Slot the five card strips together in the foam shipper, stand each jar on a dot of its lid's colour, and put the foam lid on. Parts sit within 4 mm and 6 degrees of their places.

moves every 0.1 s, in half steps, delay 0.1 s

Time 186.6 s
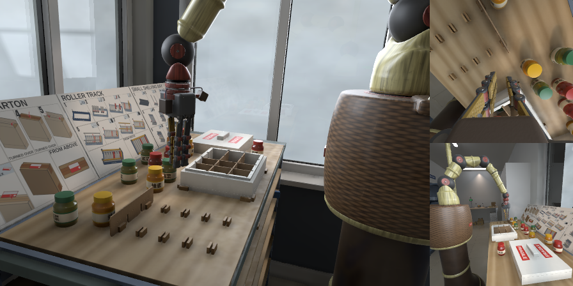C514 R476559447501600501427500568022e541406453

R425502405496438503500
R432512414496454503500
R442522427498470502500
R463530453498486502500
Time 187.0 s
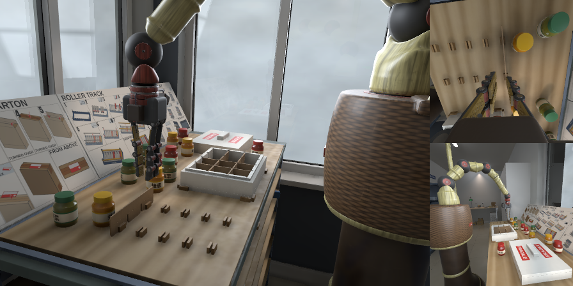C514 R462561430501600501407500536022e534416442

R483530478498496502500
R497518496
hold
hold
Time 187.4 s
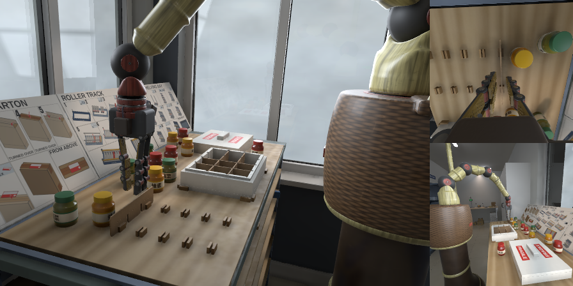C514 R456567423500600500404500530022e531424438

hold
hold
R502514500
R502532500500500500492
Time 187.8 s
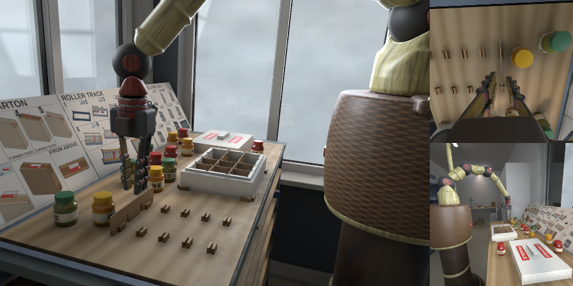C514 R456567423500600500405500530022e531424438

R504544499
R500540500
R502534500
R502524502500500502482
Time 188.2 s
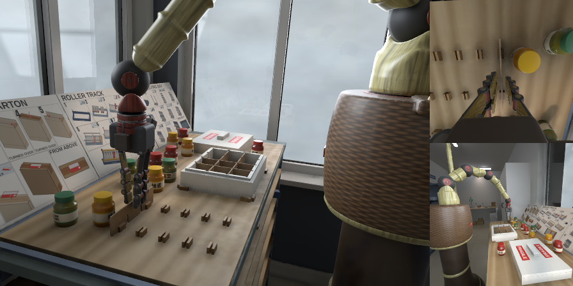C514 R456576423501600500405500530018e528431437

R504510501
R504502501
hold
hold
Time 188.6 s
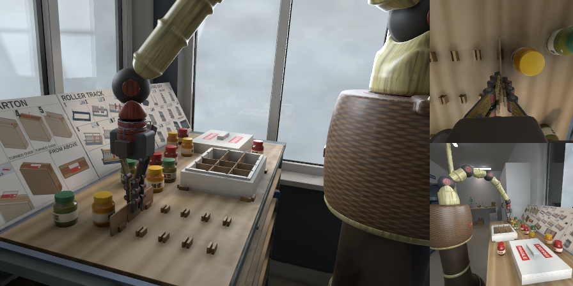C514 R456580423500600500405500530002e528434437

R504470499
R504442499
R502412500
R507404505
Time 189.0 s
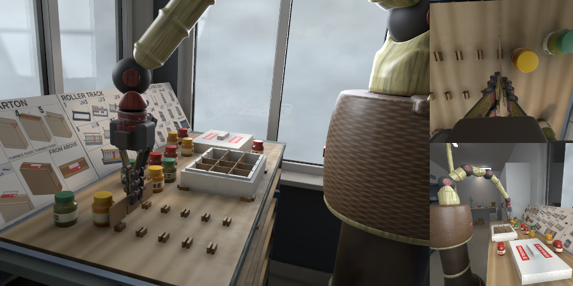C514 R456572423499600500405499530002e529429437

R512412516
R525432533
R544456559500506498500
R559472579500516498500
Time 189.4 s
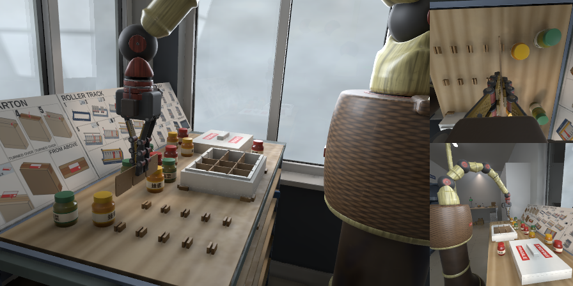C514 R459556427499600500405499530002e534415440

R569486590500530498500
R569492592500540500500
R569498590500550500500
R566498588502556498500
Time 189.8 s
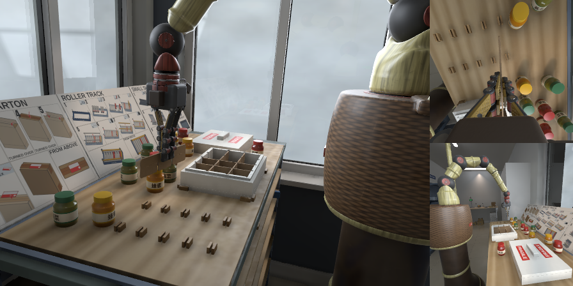C514 R473554446499600499414500552002e541405450

R564496586502558498500
R562496584502558500500
R564496582502560500500
R562496582502560498500
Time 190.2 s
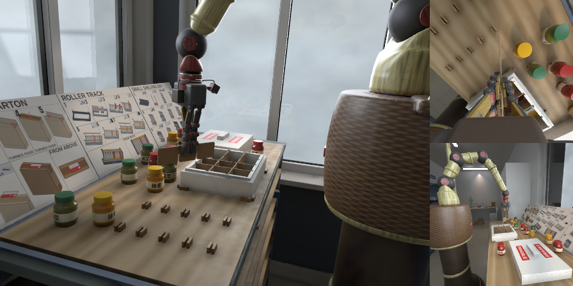C514 R485554462499600500439500580002e546399460

R562496582500560498500
R564498582500560500500
R564496584502560500500
R568496588502558498500
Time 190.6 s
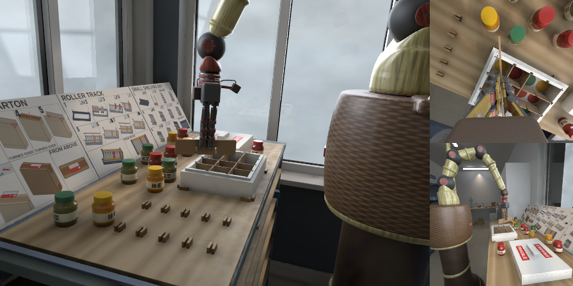C514 R499554482499600499485501599002e552395471

R567496590502552498500
R567500590502546500500
R564508586502534500500
R559516577502522500500
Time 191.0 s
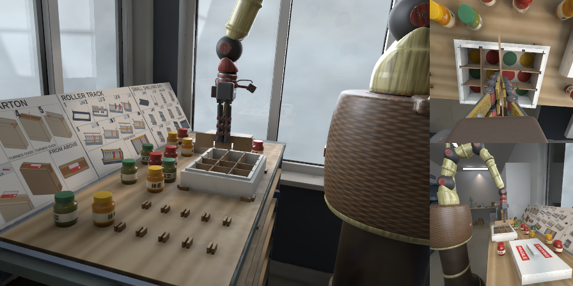C514 R511554498499600499519501598002e559393482

R542526555502510500500
R522530529
R510520511
hold
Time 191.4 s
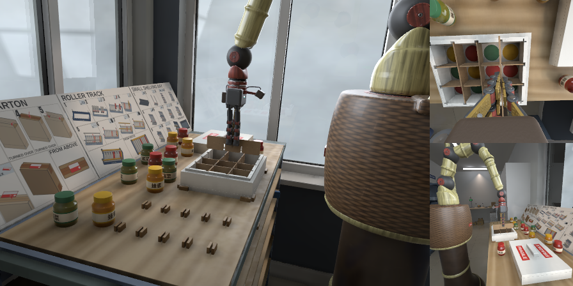C514 R521561511500600500529500596002e561396491

R502496500500500500500
hold
hold
R502504502
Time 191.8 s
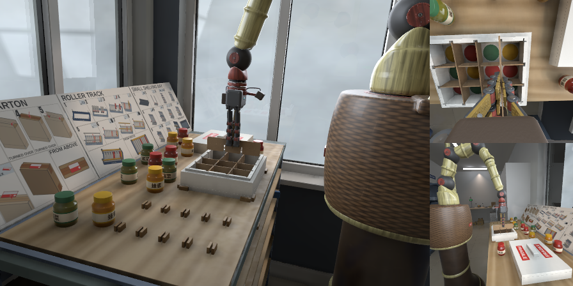C514 R521561511500600500529500596002e560397491

R504510499
R504514499500502500500
R504514499
R504518499
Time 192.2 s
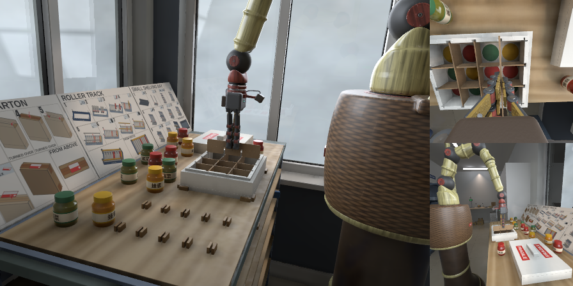C514 R521563511500600500530500595002e559398492

R502520500
R500526502
R502530502
R504530499
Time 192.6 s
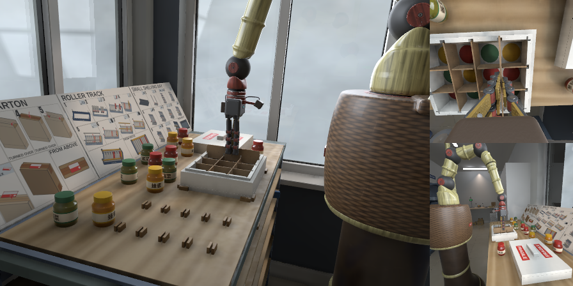C514 R521569511500600500530500595002e557402493

R504526499
R504522499
R502516502
R502506502
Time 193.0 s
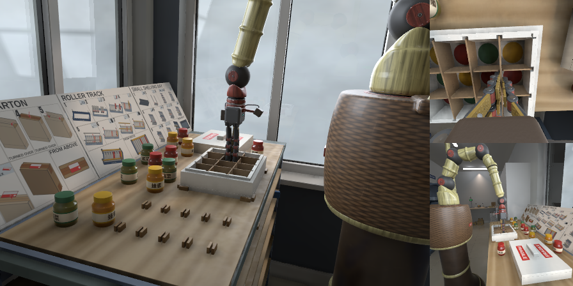C514 R521575511500600500530500595002e554407495

hold
hold
hold
R502498500500500500510
hold
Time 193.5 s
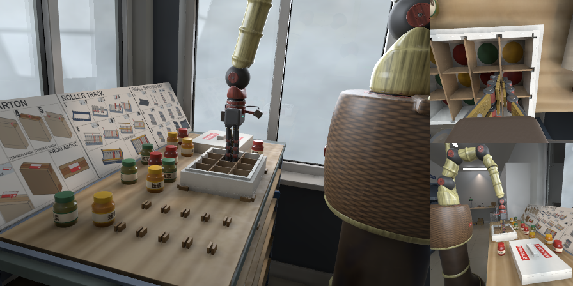C514 R521576511500600500530500595002e553408495

hold
hold
hold
hold
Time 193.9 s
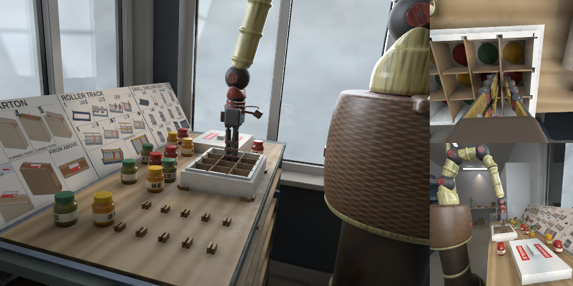C514 R521576511500600500530500595016e553409495

R504492501
R502472502
R502448502
R502430500
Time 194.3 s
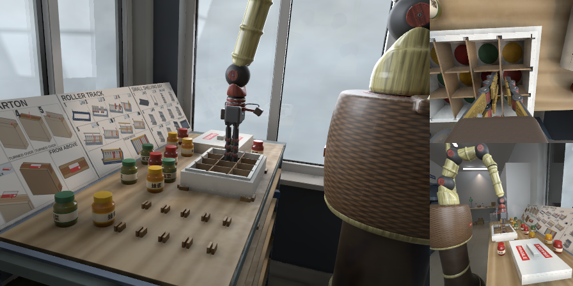C514 R520573511500600500530500595016e554407494

R500424498500500500540
R485434492500504500540
R461450483500510500540
R431470467500524498540
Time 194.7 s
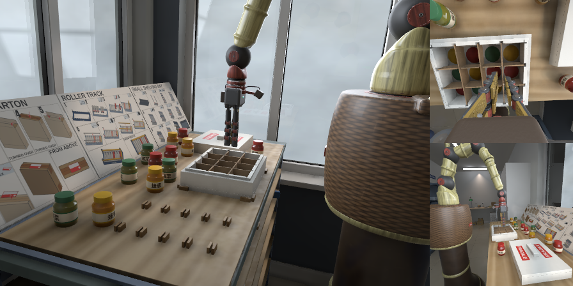C514 R519560510499600500531500595016e560396490

R405484456500540498540
R390492448500556500540
R390496446498564502500
R392496446498564502500
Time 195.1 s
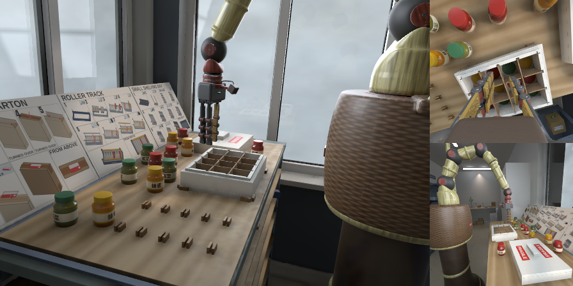C514 R501556501501600501556499583036e553398483

R394498448500560502500
R401506453500548502500
R414516459498534502500
R440522474498518502500
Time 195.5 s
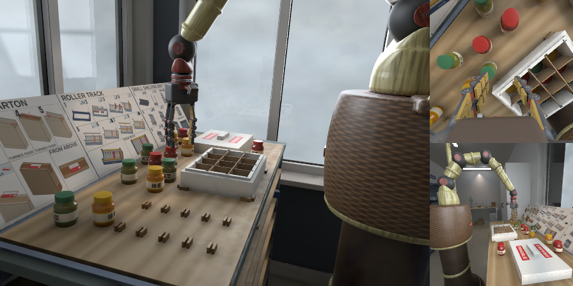C514 R475557489501600501587499550060e542406476

R470524486
R491514495
R502502500
hold
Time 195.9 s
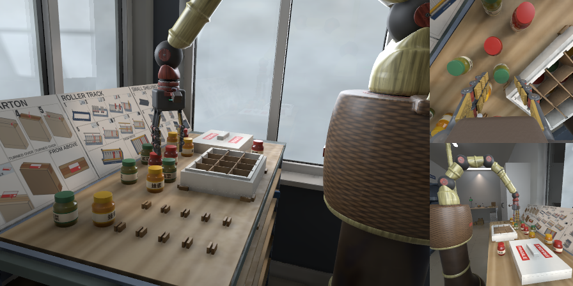C514 R468561486501600500589499546060e537413474

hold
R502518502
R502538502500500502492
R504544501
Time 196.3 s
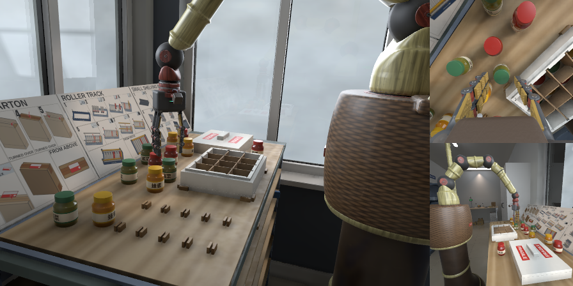C514 R468562486500600500589500546060e536414474

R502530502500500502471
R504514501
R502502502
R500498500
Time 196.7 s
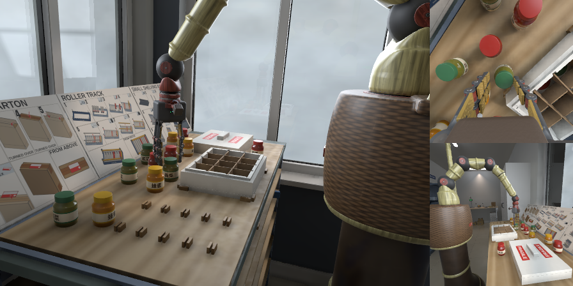C514 R469570486500600500589500546049e534419474

hold
hold
R500472500
R502442500
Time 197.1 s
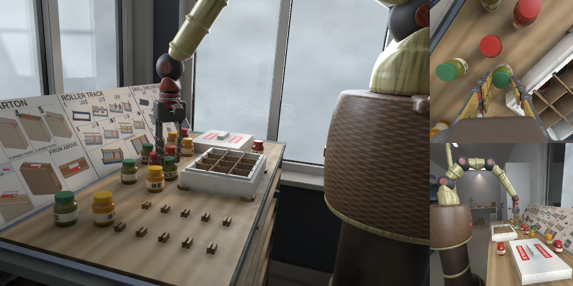C514 R469570486500600501589500546041e534419474

R500404500
R506390501
R521396507
R542418514
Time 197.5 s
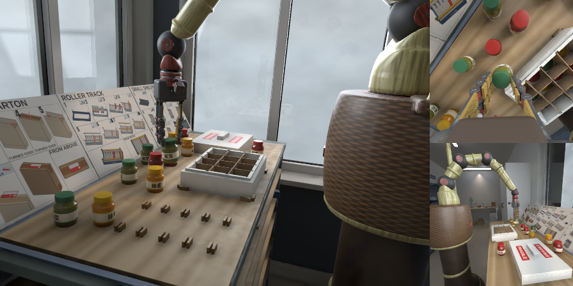C514 R469552487499600501589500546041e540408473

R570448527
R594470538
R609488542
R611492541500500498500
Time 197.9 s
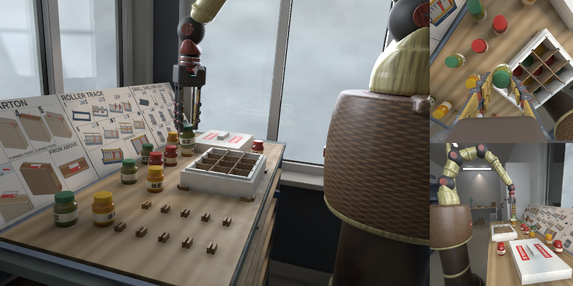C514 R485543492499600500589501546041e551395476

R610496539
R608496538
R608496538
R608494540
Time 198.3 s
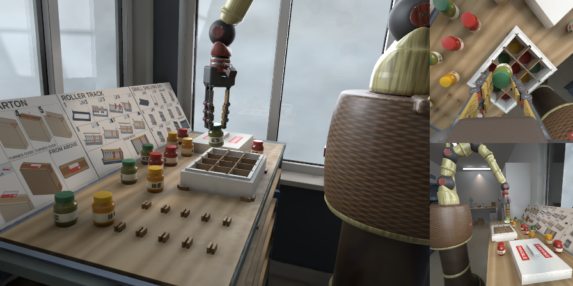C514 R508543501499600500589501546041e562387480

R611496541
R606500540
R596512535
R576524528
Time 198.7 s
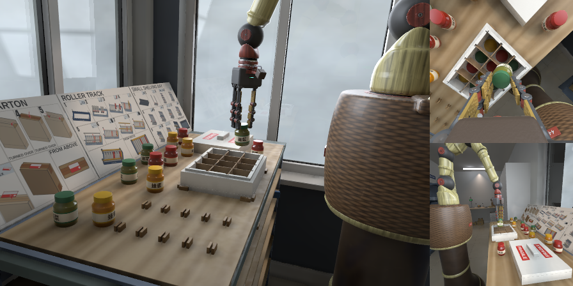C514 R530544509499600500589501546041e573382485

R547536518
R519536507
R506522501
R502504500
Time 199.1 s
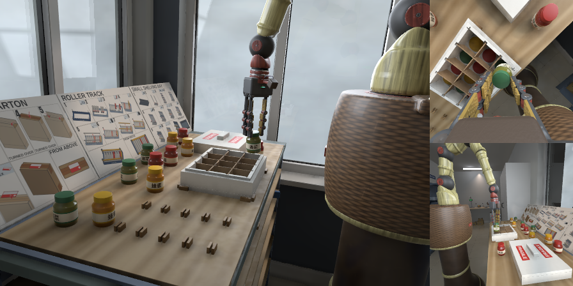C514 R539551512500600500589500546041e574386491

hold
hold
R504510499
R502524500
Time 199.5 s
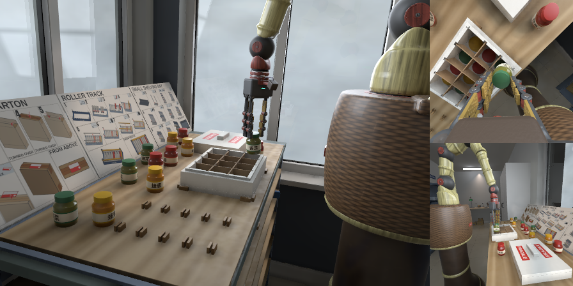C514 R539552512500600500589500546041e574386491

R502536500
R502538500
R508544499
R506542499
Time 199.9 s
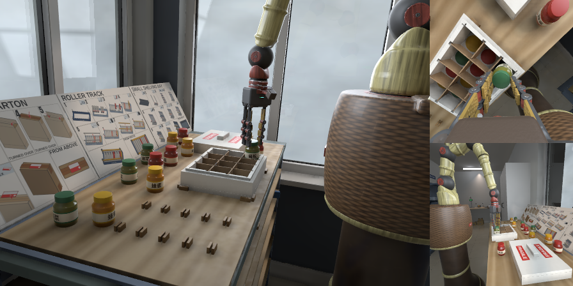C514 R538560512500600500589500546041e570392493

R506532499
R506520499
hold
hold
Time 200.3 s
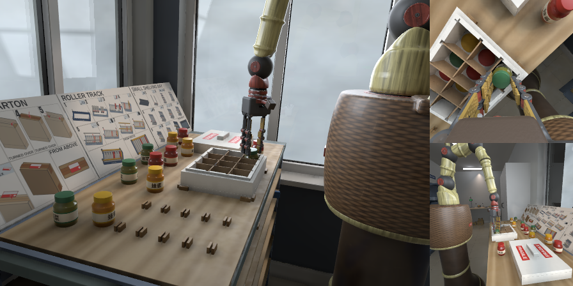C514 R538567512499600500589501546041e566398496

hold
R506500499498500498511
hold
R506500499500500498500
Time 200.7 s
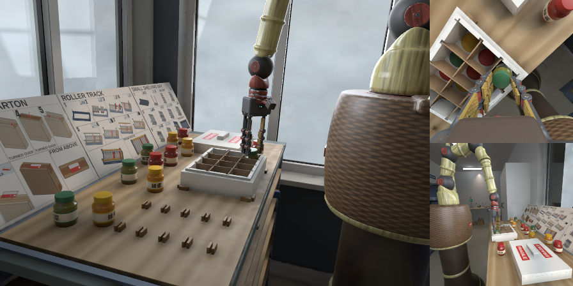C514 R538567512499600500589501546041e566398496

hold
hold
hold
hold
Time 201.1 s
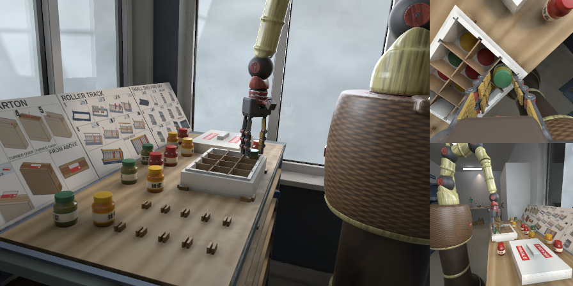C514 R539567512500600500589500546050e565398496

hold
R502492500
R502474502
R499454504
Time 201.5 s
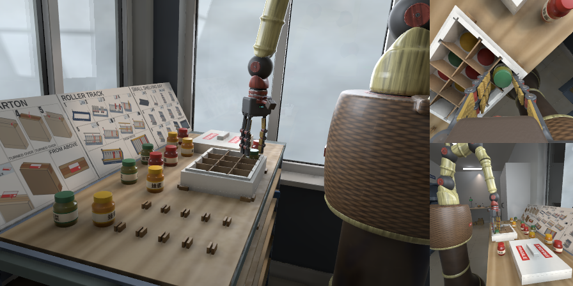C514 R539566512500600500589500546052e566398496

R480446517
R460454530500500500508
R430470552
R410486569
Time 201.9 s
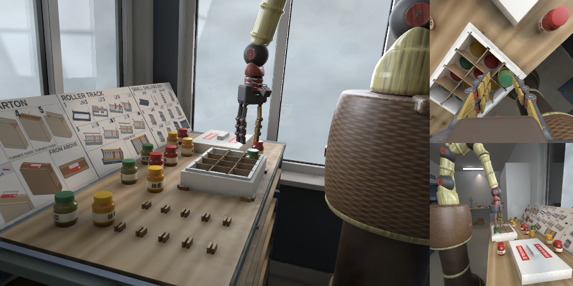C514 R533556516499600500589500546052e569392494

R398494579
R396496579
R398496579
R399496576
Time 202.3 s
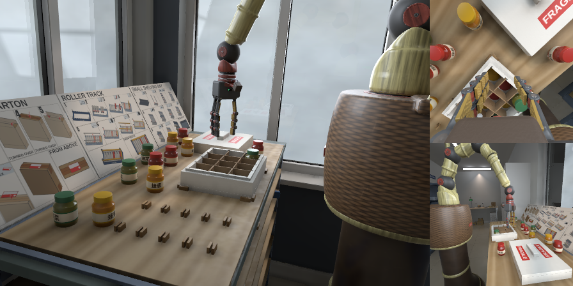C514 R513556531500600500589500546060e561398501

R399496576
R399498576
R405506572
R416514562
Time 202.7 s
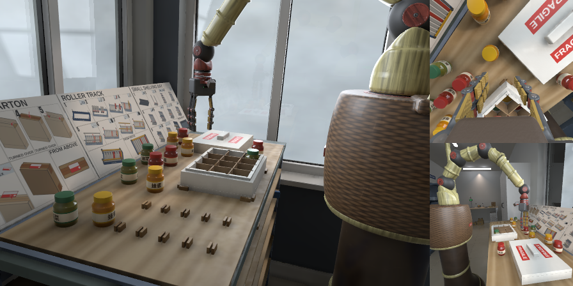C514 R489556549501600499589500546060e552410508

R443522542
R471524522
R493516507
hold
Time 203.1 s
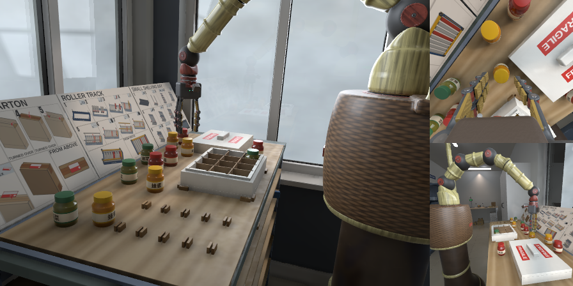C514 R477561557501600499589500546060e545423513

hold
hold
hold
hold
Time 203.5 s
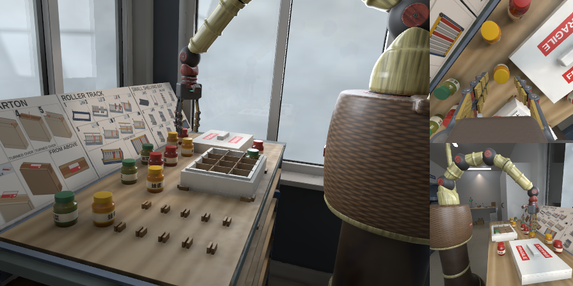C514 R478561557500600500589500546060e545424513

R500498498
R502498498
hold
hold
hold
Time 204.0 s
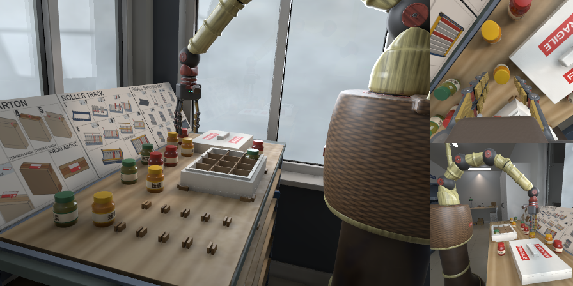C514 R477562557500600500589500546060e545424513

R504516499
R506536497500500500492
R506542497
R502530500500500500472
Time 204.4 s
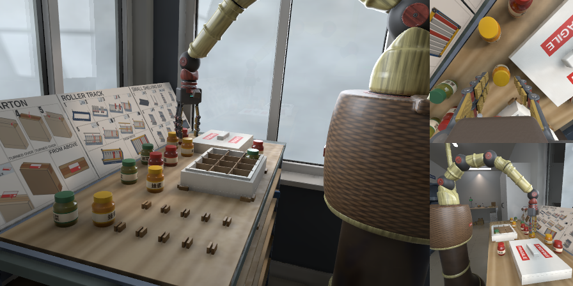C514 R478567557500600500589500546060e544427513

R504514499
R504504499
hold
hold
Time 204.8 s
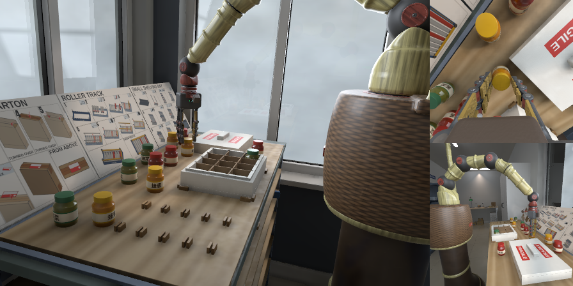C514 R478570557500600500589500546041e543430514

hold
hold
hold
R504496497
hold
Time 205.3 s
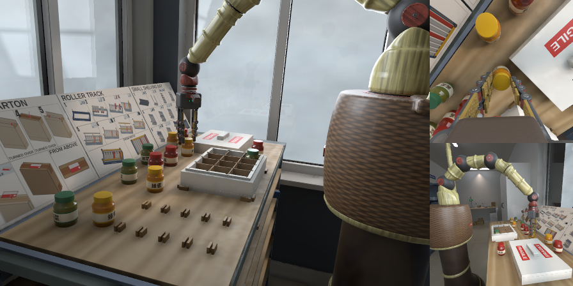C514 R478570557500600500589500546040e543430514

hold
hold
R504470499
R504442499
R500410502
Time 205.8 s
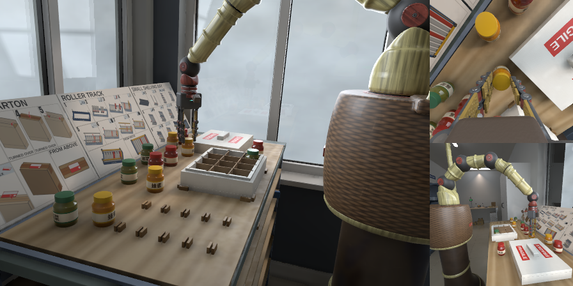C514 R478569557500600500589500546040e544429514

R504396497
R513400488
R525418474
R544448454
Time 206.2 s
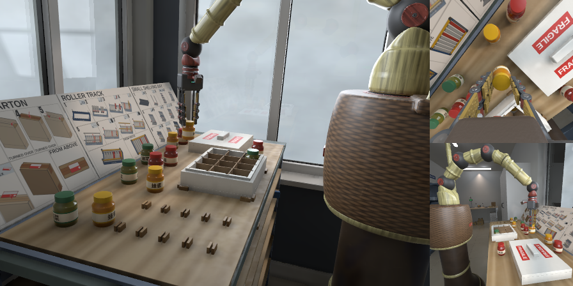C514 R478552557499600500589500546040e549415510

R560468437
R572484424
R576490421
R578496421
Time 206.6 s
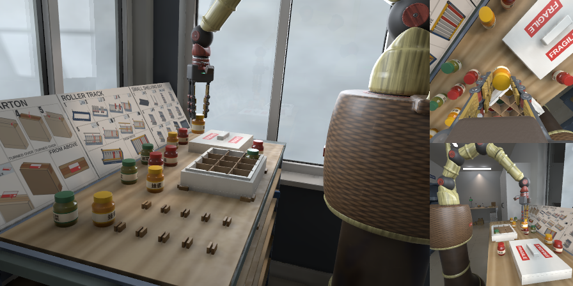C514 R490543544499600501589500546040e556401503

R576496423
R574496423
R576496423
R576496421
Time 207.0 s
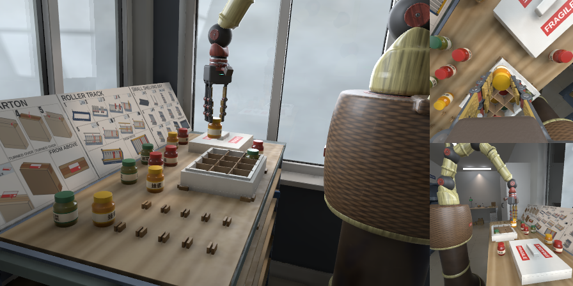C514 R506543527499600501589500546040e564391495

R576496421
R576496423
R575500425
R566512436
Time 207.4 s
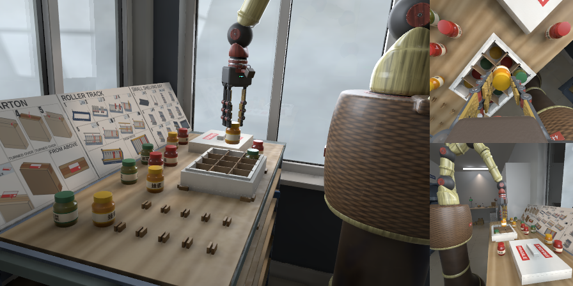C514 R522543510499600501589500546040e571384486

R554526448
R530534472e478518501
R513534490e471524510
R504520499e479518511
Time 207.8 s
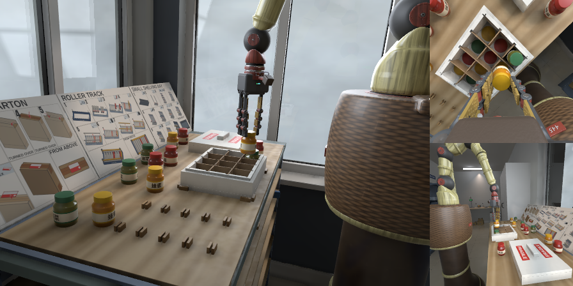C514 R533548499500600500589500546040e572384482

hold
hold
hold
hold
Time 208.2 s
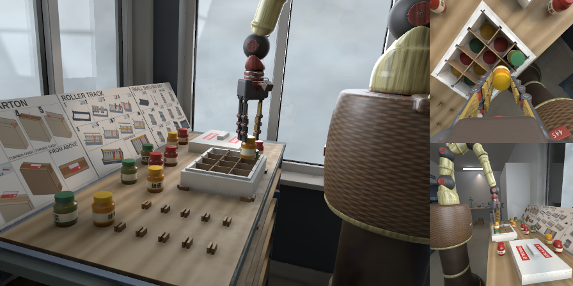C514 R533552499500600500589500546040e570386483

hold
R501498504
hold
hold
